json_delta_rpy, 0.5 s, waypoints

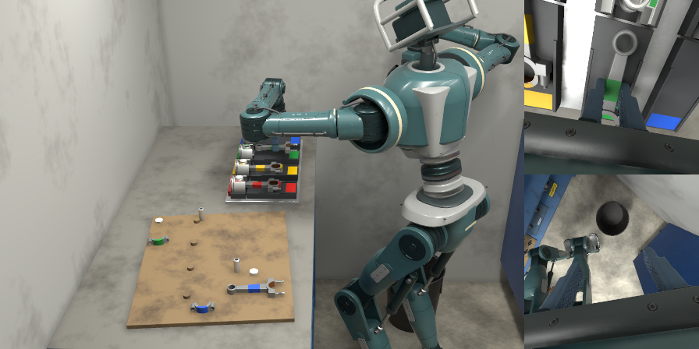R 293 -370 183, 0 -1 -100, 0 -100 1, 80. L 480 152 65, 1 -1 -100, 65 -76 1, 19. Base. Camera -884 1530 1025, 63 -61 -48, -71 -71 -4

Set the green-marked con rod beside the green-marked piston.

{"right": {"position": {"x": 0.0, "y": -0.5, "z": 0.1}, "rotation": {"roll": 0.1, "pitch": -0.1, "yaw": 0.6}}, "left": {"position": {"x": 13.9, "y": 12.0, "z": -18.1}, "rotation": {"roll": 0.1, "pitch": 0.1, "yaw": -0.2}, "grip": 0.00}, "base": {"forward": -0.1, "left": 0.1, "turn_left": 0.0}}
